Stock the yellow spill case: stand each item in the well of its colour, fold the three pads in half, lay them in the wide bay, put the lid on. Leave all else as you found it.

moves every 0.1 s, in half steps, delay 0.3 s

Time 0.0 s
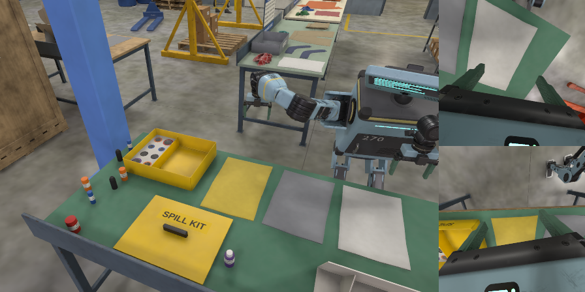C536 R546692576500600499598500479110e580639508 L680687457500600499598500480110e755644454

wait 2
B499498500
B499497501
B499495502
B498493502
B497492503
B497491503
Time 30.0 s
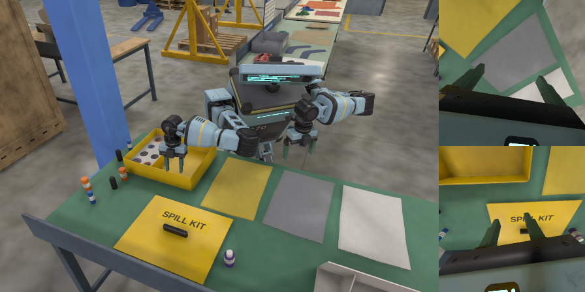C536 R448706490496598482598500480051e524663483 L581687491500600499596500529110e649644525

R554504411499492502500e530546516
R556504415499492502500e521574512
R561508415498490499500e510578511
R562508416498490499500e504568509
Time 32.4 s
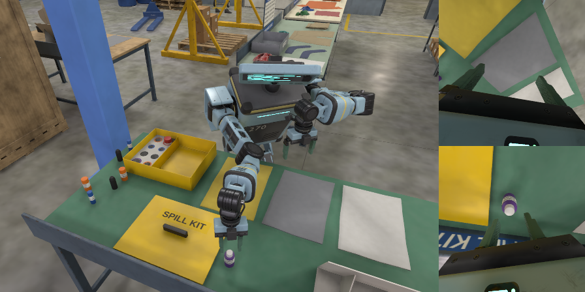C536 R507722402501598481600500507051e528683485 L581687491500600499596500529110e649644525

R492532505
R495536504
R498532503
R499524502
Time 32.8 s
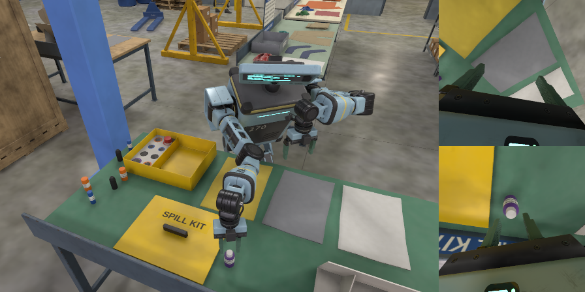C536 R506725403501598481600500507046e528684485 L581687491500600499596500529110e649644525

R500512500
hold
R500500500
hold
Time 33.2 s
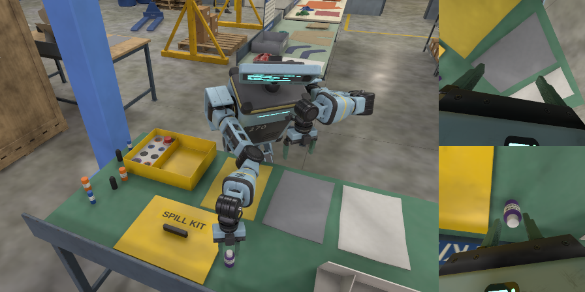C536 R505732403502598481600500507046e529688486 L581687491500600499596500529110e649644525

R500500500500500500495
R503498499
R503496499500500500495
hold
R500500500500500500495
hold
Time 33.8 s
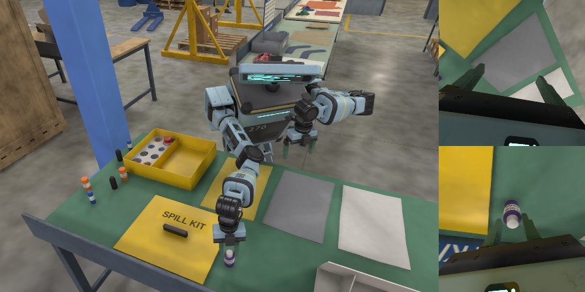C536 R506732403502598481600500507041e529688486 L581687491500600499596500529110e649644525

R500502500500500500495
hold
R500502500500500500495
R500500500
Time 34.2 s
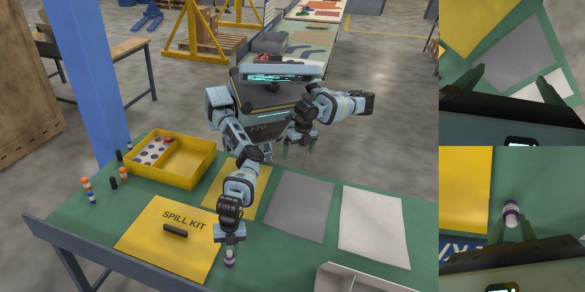C536 R506731403502598481600500507031e529688486 L581687491500600499596500529110e649644525

R500500500500500500495
hold
R500498500500500500495
R500490500500500500504
R500476500
R499458502
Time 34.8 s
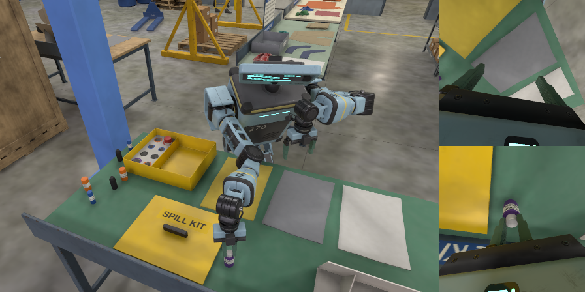C536 R506731403502598481600500507022e529688486 L581687491500600499596500529110e649644525

R496446507e504484498
R490430513
R483422520
R472420535
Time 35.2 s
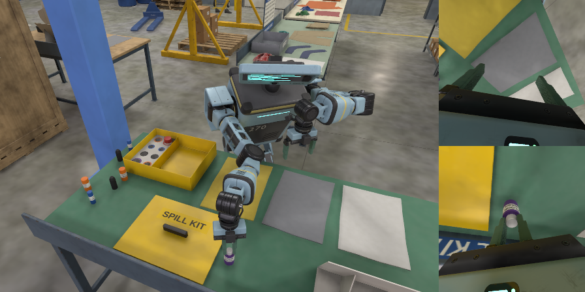C536 R506726403502598481600500507022e529685486 L581687491500600499596500529110e649644525

R460428551500502500500
R454448556500512500500
R450472559502520501500
R443490566502526501500
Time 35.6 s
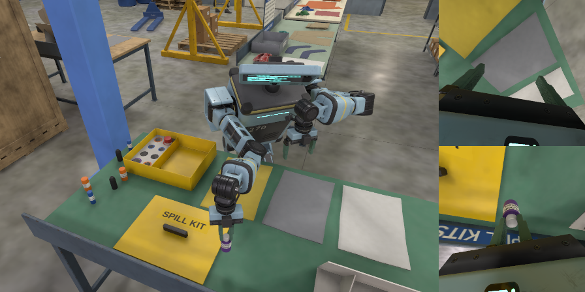C536 R503712407502598481600500507022e531680486 L581687491500600499596500529110e649644525

R434496574502530501500
R431498580502530501500e501526505
R431500580502528501500e498522503
R430502581502526501500e503498502
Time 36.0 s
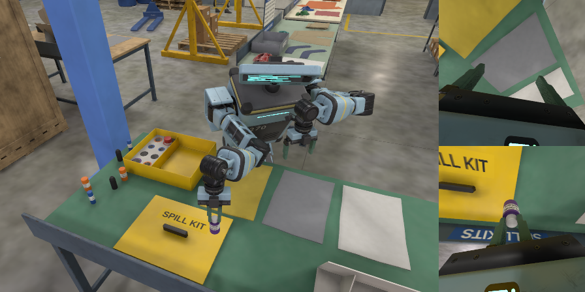C536 R491703421499598480600500494022e535680487 L581687491500600499596500529110e649644525

R431502582502526501500e501492498
R431500582502528501500e496486495
R429500583502528501500e491480492
R429500583500528500500e481482489
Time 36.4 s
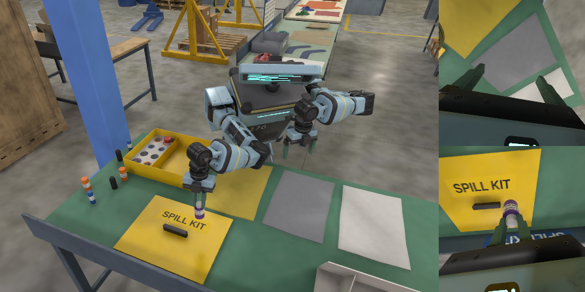C536 R476703438495598481596500473022e535682488 L581687491500600499596500529110e649644525

R429500583500528500500e478474487
R429500583502526501500e468474483
R431498582502526501500e462470482
R431500582502528501500e459462482
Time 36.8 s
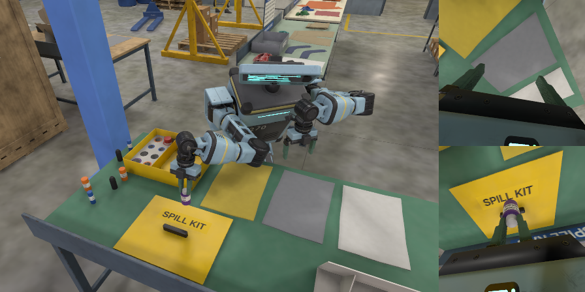C536 R461703456492598482589499454022e533679487 L581687491500600499596500529110e649644525

R431500582502528501500
R430498581502526501500e441466481
R430498581500526500500e436458482
R431498582500526500500e430468484
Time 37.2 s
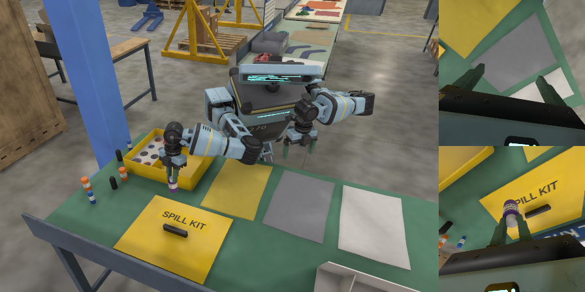C536 R448703471489598484580499439022e526672483 L581688491500600499596500529110e649644525

R431500582502528501500
R431500582502528501500
R431498582499526502500
R431498582499526502500
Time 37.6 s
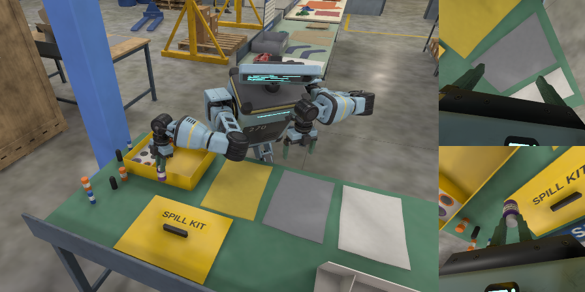C536 R431703492486598487564499423022e511665479 L581687491500600499596500529110e649644525

R432498581500526500500
R434498582500526500500
R433500583502526501500
R432500581502526501500
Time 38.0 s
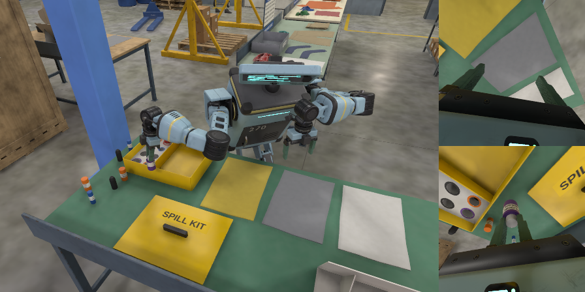C536 R416703509483598490547499412022e491662478 L581687491500600499596500529110e649644525

R435498580500528500500
R446500566499528502500
R459506552501526503500
R466520540502516501500
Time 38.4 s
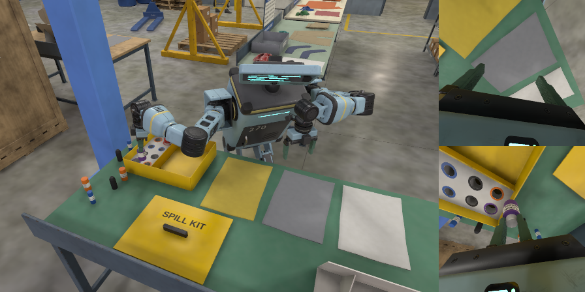C536 R401703527482598495529500404022e470660482 L581687491500600499596500529110e649644525

R469536535
R481550524
R491554511
R498544503
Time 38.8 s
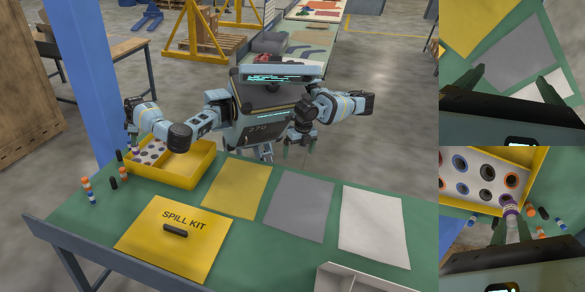C536 R391705539481598498512500401022e456661488 L581687491500600499596500529110e649644525

R500528500
R500514500
hold
hold
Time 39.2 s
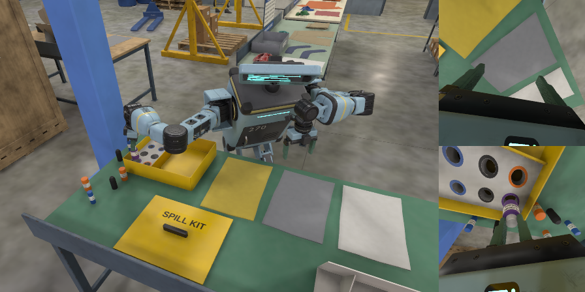C536 R388716542481598498512500401022e453663489 L581687491500600499596500529110e649644525

hold
R500508500
R500518500
R500520500
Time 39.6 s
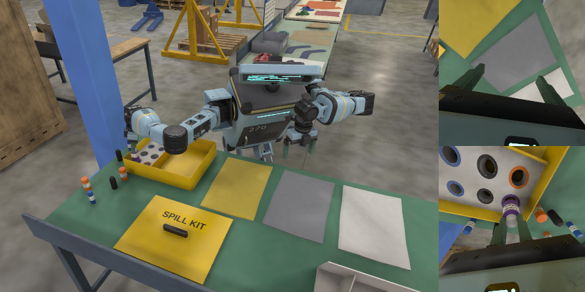C536 R388717542481598498512500401022e453664489 L581687491500600499596500529110e649644525

R500516500
R500514500
R500516500
R500520500
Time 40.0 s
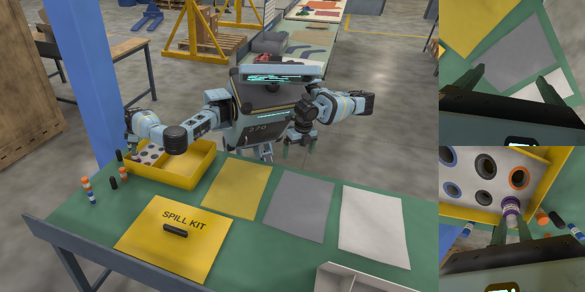C536 R388721542481598498512500401022e453664489 L581687491500600499596500529110e649644525

R500524500
R500526500
R500528500
R500526500
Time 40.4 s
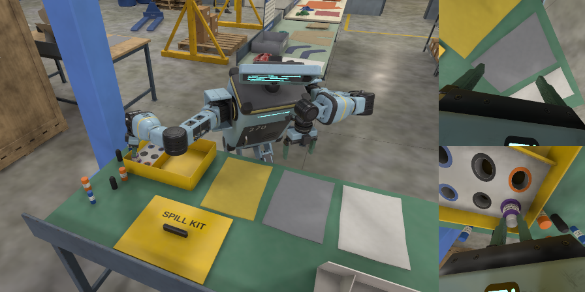C536 R388724542481598498512500401022e453665489 L581687491500600499596500529110e649644525

R500522500
R500512500
R500504500
hold
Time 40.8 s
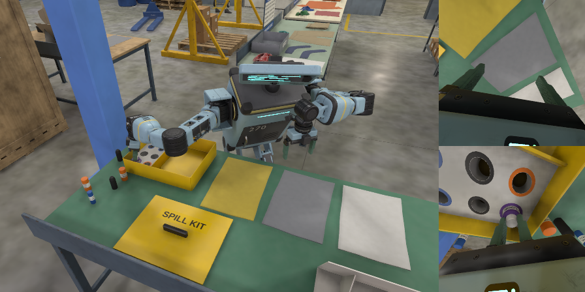C536 R388731542481598498512500401022e452667490 L581687491500600499596500529110e649644525

R500504500500500500500
R500504500500500500510
R500504500500500500509
hold
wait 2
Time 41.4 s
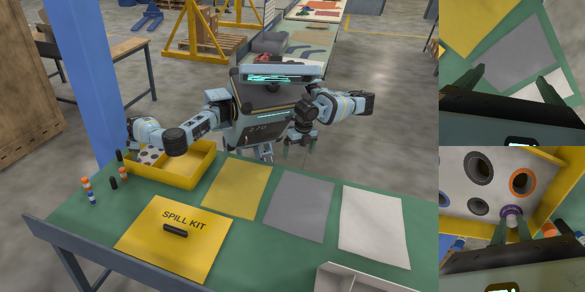C536 R388732542481598498512500401023e452667490 L581687491500600499596500529110e649644525

hold
R499494497
R499482497
R500466500
R500454500
R497446498
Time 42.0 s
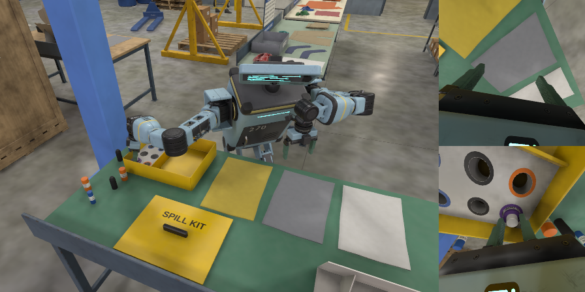C536 R388731542481598498512500401031e452667490 L581687491500600499596500529110e649644525

R489442491500500500503
R470450477499496502500
R448462462499494502505
R432480450500492504500
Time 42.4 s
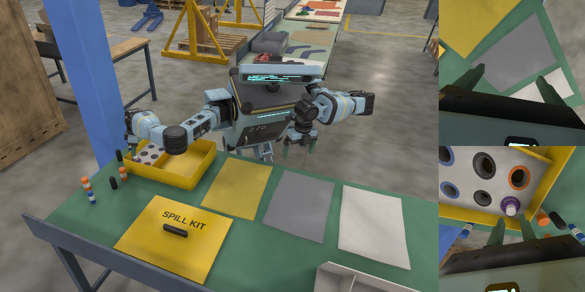C536 R387720542481598498512500401031e453664489 L581687491500600499596500529110e649644525

R424494444500490504504
R420500442499488506500
R420500442497488505506
R421500441497488505500
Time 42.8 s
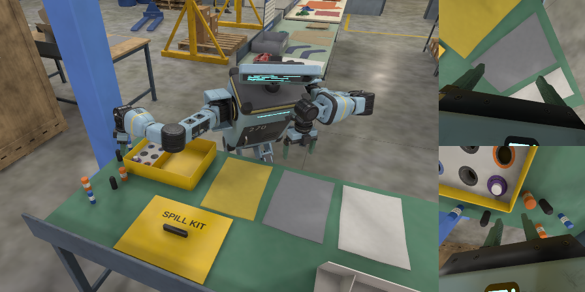C536 R378713535479598497516500401039e451663491 L581687491500600499596500529110e649644525

R420500442499490506504
R420502442499490506500
R422502443499488506504
R427510447499488506500
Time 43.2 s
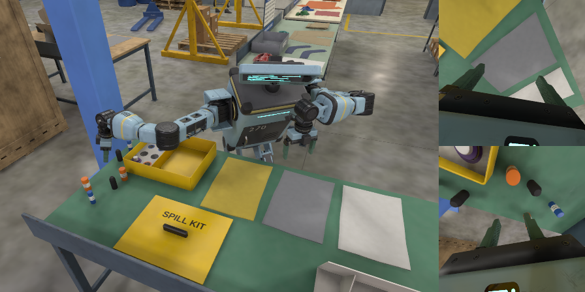C536 R359713520477597493525499403054e444663495 L581687491500600499596500529110e649644525

R435520453499490506500
R451530465
R467536478
R481532486
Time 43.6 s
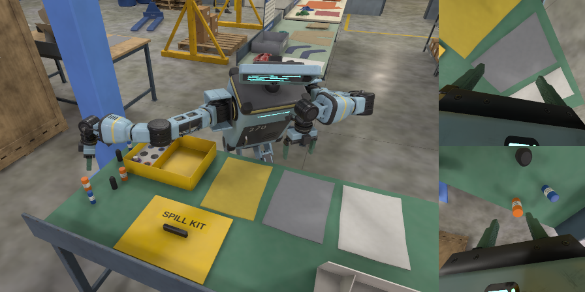C536 R343714508474596491533500406057e435665504 L581687491500600499596500529110e649644525

R490522494
R495510497
hold
hold
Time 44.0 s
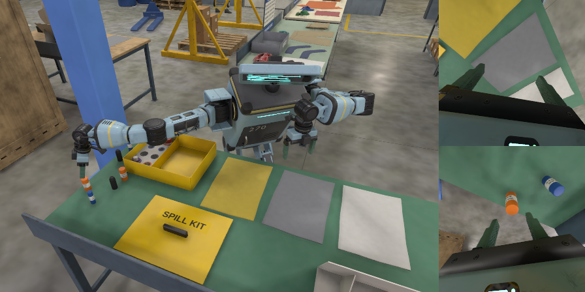C536 R336721504473596490534500406057e428668511 L581687491500600499596500529110e649644525

hold
R501508498497500501497
R503518499497500501495
R503528499500500500500
R502532497
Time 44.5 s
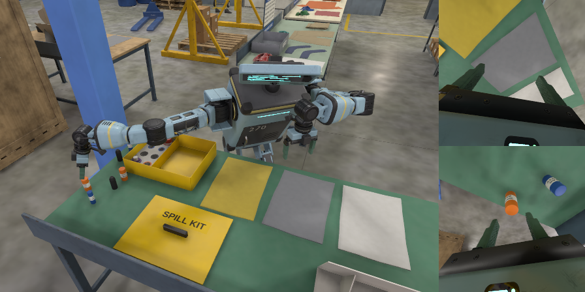C536 R336722504473596490534500406057e428669512 L581687491500600499596500529110e649644525

R501534498
R500532500
R500526500
R500518500
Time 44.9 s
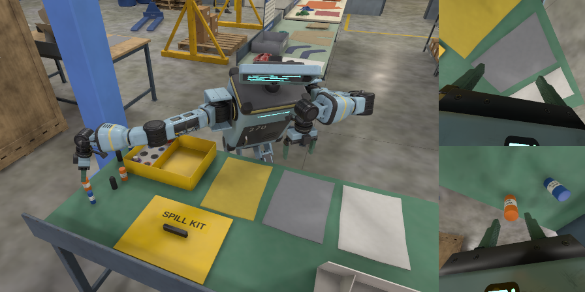C536 R336727503473596490534499406052e428671511 L581687491500600499596500529110e649644525

hold
hold
R500500500
hold
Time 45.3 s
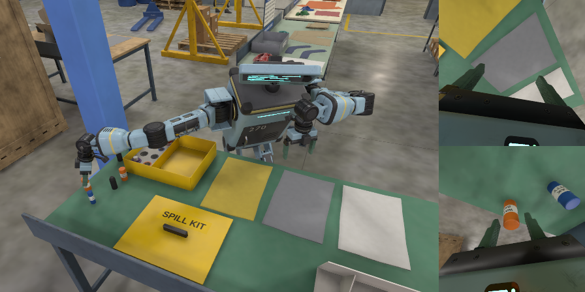C536 R336733503472596490534500406052e428673512 L581687491500600499596500529110e649644525

R500502500500500500495
hold
R500500500500500500496
hold
R501500498500500500495
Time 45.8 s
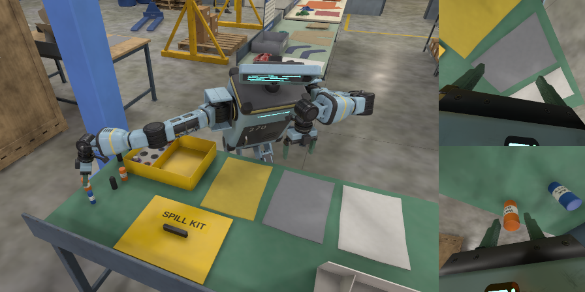C536 R336734503472596490534500406047e428673512 L581687491500600499596500529110e649644525

hold
R500500500500500500495
hold
R500500500500500500495
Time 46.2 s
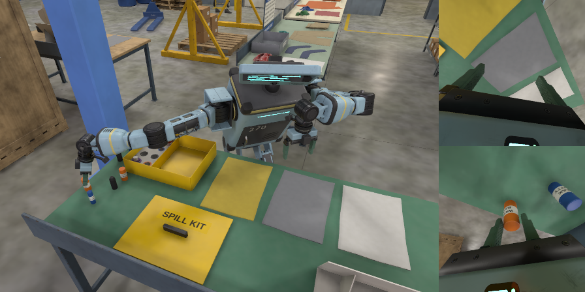C536 R336734503472596490534500406038e428673512 L581687491500600499596500529110e649644525

hold
R500500500500500500495
hold
R500498500500500500495
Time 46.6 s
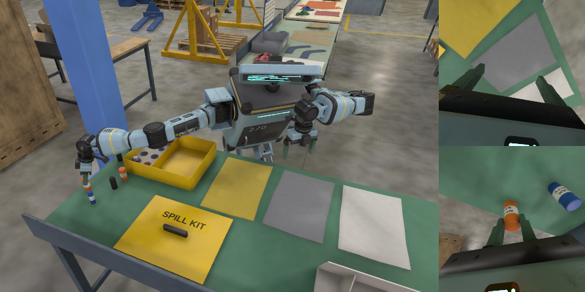C536 R336734503472596490534500406031e428673512 L581687491500600499596500529110e649644525

R500488500500500500504
R500476500
R502462501
R503450502
R506434501
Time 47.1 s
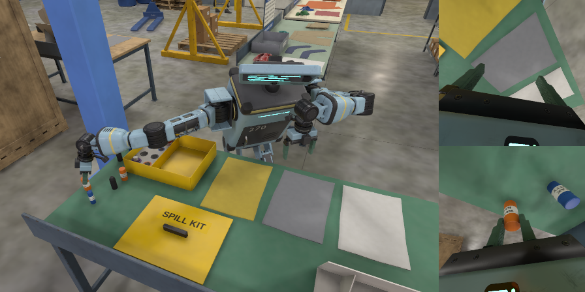C536 R336732503473596490534500406030e428673511 L581687491500600499596500529110e649644525

R511422505
R524416510
R539418517
R561438527
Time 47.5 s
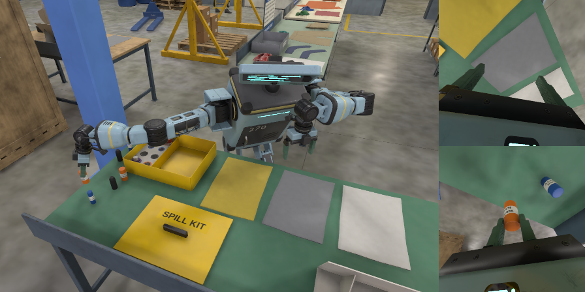C536 R337719503472596490534500406030e429668510 L581687491500600499596500529110e649644525

R579462539e561490441
R589482542e565496443
R592496544501502498500
R594504545
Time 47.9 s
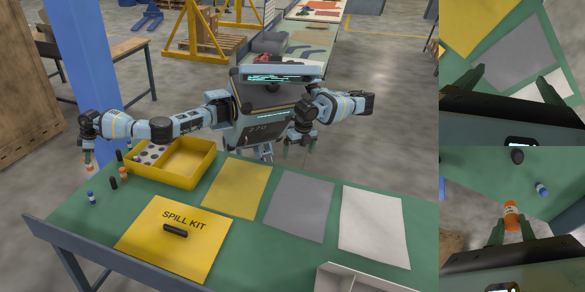C536 R348704508472595489534499406030e436661502 L581687491500600499596500529110e649644525

R594504545
R594504545
R593502547
R593502547
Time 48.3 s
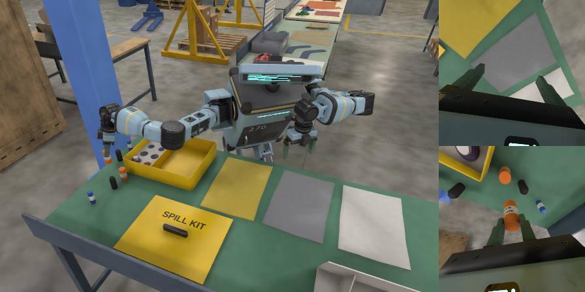C536 R367703518471595489533499406030e450660491 L581687491500600499596500529110e649644525

R592504544501502498500
R585508542
R573516537
R555534529
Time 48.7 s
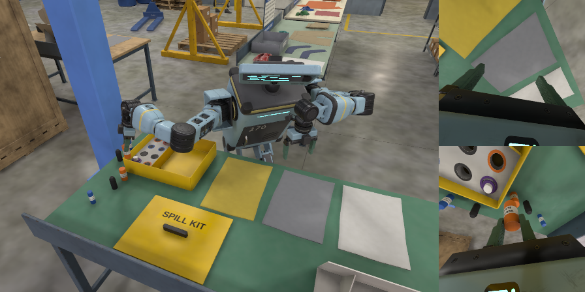C536 R388703528471595489533499406030e461659486 L581687491500600499596500529110e649644525

R538550518
R522556511
R509556505
R502544501
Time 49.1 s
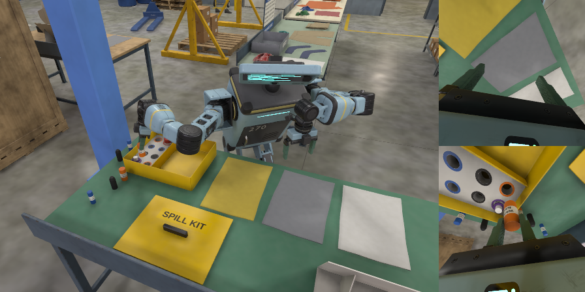C536 R402708535472595489532499405030e467659483 L581687491500600499596500529110e649644525

R499528502
R500514500
hold
hold
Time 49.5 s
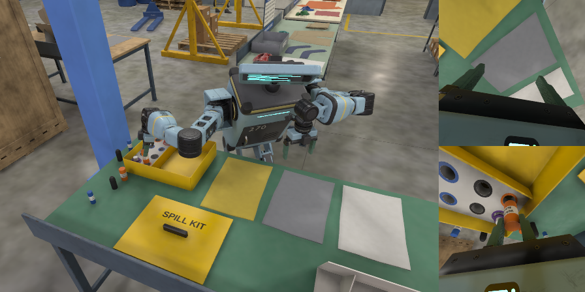C536 R403718536472596490533499405030e468663482 L581687491500600499596500529110e649644525

hold
R501508503e498512499
R500516504e496514500
R498518503
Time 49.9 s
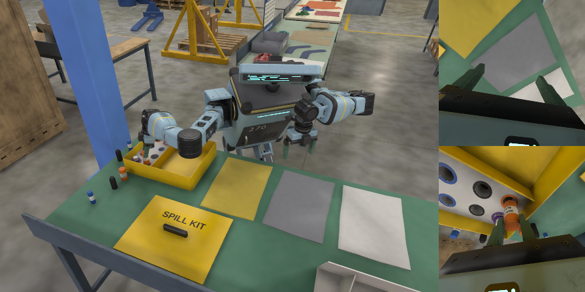C536 R404719536472596490532500405030e468663482 L581687491500600499596500529110e649644525

R499516502
R500514500
R502516501
R500520500
